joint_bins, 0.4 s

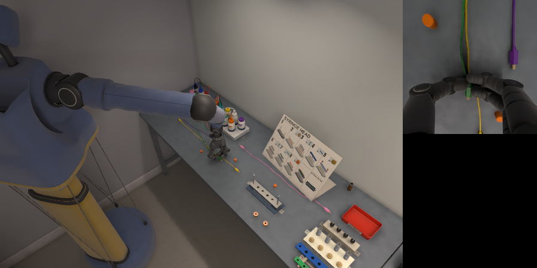R joints -13 87 -33 95 -45 -7 140, 388 -774 5, 0 1 -100, 68 -74 -1, 0, tips 0 -14 159, 15 3 158, -15 13 159. Torso joints 926. Base. Camera -764 -1083 1402, 67 24 -70, 23 -97 -10

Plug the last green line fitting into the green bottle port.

128 128 128 128 128 128 128 0 128 131 127 128 126 127 128 126 127 128 128 128 128
